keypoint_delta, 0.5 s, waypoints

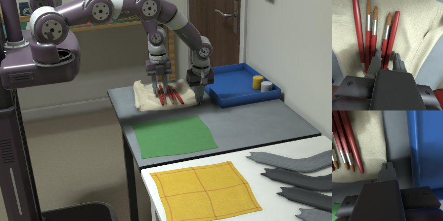R 93 746 1654, -6 98 20, 97 0 26, 2. L -59 737 1726, 1 100 -2, -99 0 -15, 31. Base. Camera 766, -2 43 90, 100 5 0

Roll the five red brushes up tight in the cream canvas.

R500500500504500501496500498 L501502500502500501502500499 B501500500
